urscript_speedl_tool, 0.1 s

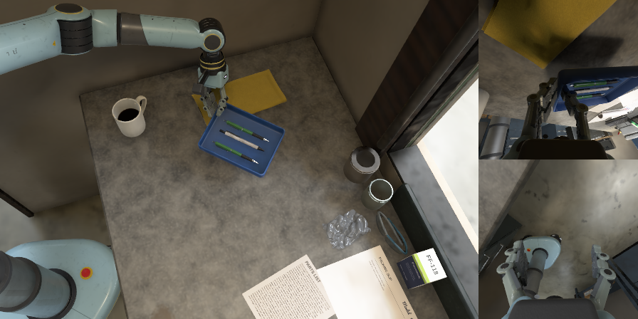R -297 998 -254, 0 100 0, -44 0 -90, 104. L -32 1036 615, 6 92 -39, 91 -21 -36, 5. Camera 1131, 3 91 41, 100 -3 0

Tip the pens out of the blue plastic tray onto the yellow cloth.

speedl(in_tool([0.000, 0.000, 0.000, 0.00, 0.00, 0.00]), a=5) # right
rq_move(0) # right
speedl(in_tool([0.183, 0.038, -0.094, -0.13, 0.56, -0.41]), a=5) # left
rq_move(255) # left
